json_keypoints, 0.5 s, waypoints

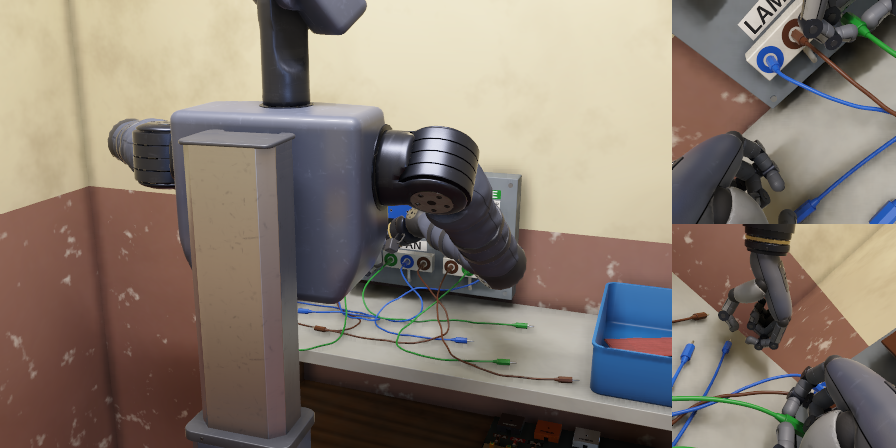R 582 77 73, 18 33 -93, 9 93 35, 0, tips 18 40 104, 19 60 107, 6 45 62, -10 43 56, -22 42 51. L 522 231 35, 3 9 -100, -100 4 -3, 8, tips 18 -31 106, 18 -64 108, 6 -43 74, -10 -41 66, -22 -40 59. Base. Camera -971 -456 673, 90 34 -28, 35 -94 -2
{"right": {"points": [560.6, 37.7, 184.2, 581.2, 67.7, 69.4, 583.1, 86.3, 76.3], "thumb": [17.6, 40.4, 104.4], "index": [18.7, 60.0, 106.8], "middle": [6.4, 45.2, 62.2], "ring": [-10.3, 42.8, 56.1], "little": [-21.9, 41.7, 50.6]}, "left": {"points": [518.4, 219.9, 154.8, 508.4, 231.4, 34.9, 536.5, 230.2, 35.8], "thumb": [17.8, -30.6, 106.4], "index": [17.9, -64.2, 107.7], "middle": [6.2, -43.2, 73.9], "ring": [-10.1, -40.5, 66.2], "little": [-21.7, -39.5, 59.3]}, "base": [0.0, 0.0, 0.000]}

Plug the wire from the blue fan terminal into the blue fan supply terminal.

{"right": {"points": [589.9, 38.9, 186.8, 612.4, 68.1, 72.1, 614.3, 86.9, 79.1], "thumb": [20.6, 59.4, 91.3], "index": [22.5, 40.0, 93.8], "middle": [6.5, 44.4, 62.8], "ring": [-10.7, 42.2, 55.9], "little": [-21.2, 40.9, 51.3]}, "left": {"points": [519.9, 218.5, 115.4, 509.3, 228.9, -4.5, 537.6, 229.3, -3.7], "thumb": [17.2, -30.0, 105.6], "index": [17.8, -64.2, 107.5], "middle": [6.2, -43.3, 74.1], "ring": [-10.1, -40.5, 65.7], "little": [-21.4, -39.5, 59.4]}, "base": [0.2, 0.0, 0.000]}
